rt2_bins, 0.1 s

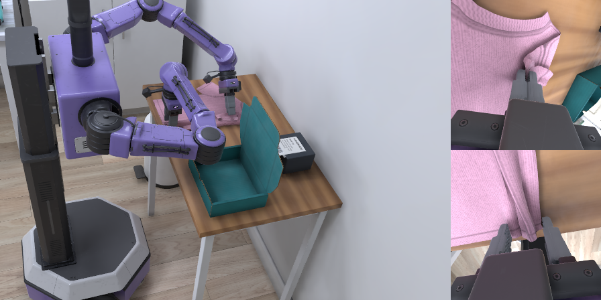R 335 3 31, 0 0 -100, 0 -100 0, 48. L 580 30 22, -1 -62 -79, 0 -79 62, 4. Base. Camera -65 -1279 1151, 33 66 -67, 93 -33 13

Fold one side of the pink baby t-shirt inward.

0 128 127 127 128 128 128 133 128 128 128 128 128 128 240 128 128 128
